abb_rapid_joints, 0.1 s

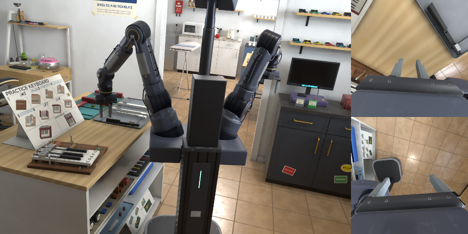R joints 32 -9 2 104 -18 75 -27, 286 -426 1108, 0 0 -100, 0 -100 0, 110. L joints 18 -5 -45 124 -20 43 -27, 160 475 955, -1 1 -100, 40 -92 -1, 35. Torso joints 537. Base. Camera -1364 231 1544, 93 -8 -35, -6 -100 8
T_ROB_R: MoveAbsJ [31.9,-8.7,2.0,103.9,-17.6,75.3,-26.8], vmax, fine, tool0;
T_ROB_R: g_MoveTo 110.0;
T_ROB_L: MoveAbsJ [17.7,-5.4,-45.2,124.3,-19.9,43.0,-27.1], vmax, fine, tool0;
T_ROB_L: g_MoveTo 35.3;
Set_torso [536.5];
Set_base [0.0,0.0,0.0];

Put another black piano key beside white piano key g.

T_ROB_L: MoveAbsJ [13.9,-3.7,-35.9,126.5,-22.7,43.2,-4.8], vmax, fine, tool0;
T_ROB_L: g_MoveTo 38.3;
